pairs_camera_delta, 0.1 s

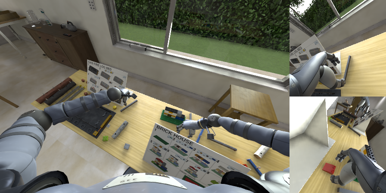R 270 260 702, -11 79 61, -91 -33 26, 54, tips 15 12 124, 24 81 126, 6 81 125, -10 40 66, -22 39 59. L -131 29 741, 0 62 79, -11 78 -61, 54, tips 15 -12 124, 24 -81 126, 6 -81 125, -10 -40 66, -21 -39 60. Base. Head 0 52. Camera 766, 0 -62 -78

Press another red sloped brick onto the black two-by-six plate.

R: position x=-5 y=+11 z=+3 rotation rx=+0.2 ry=+0.1 rz=+0.2 thumb thumb_x=+0 thumb_y=+0 thumb_z=+0 index index_x=+0 index_y=+0 index_z=+0 ring ring_x=+0 ring_y=+0 ring_z=+0 little little_x=+0 little_y=+0 little_z=+0 | L: position x=+0 y=+0 z=+0 grip=+1 thumb thumb_x=+0 thumb_y=+0 thumb_z=+0 index index_x=+0 index_y=-1 index_z=+0 middle middle_x=+0 middle_y=+0 middle_z=+0 ring ring_x=+0 ring_y=+0 ring_z=-1 little little_x=+1 little_y=-1 little_z=+0 | base forward=+0 left=+0 turn_left=+0.0
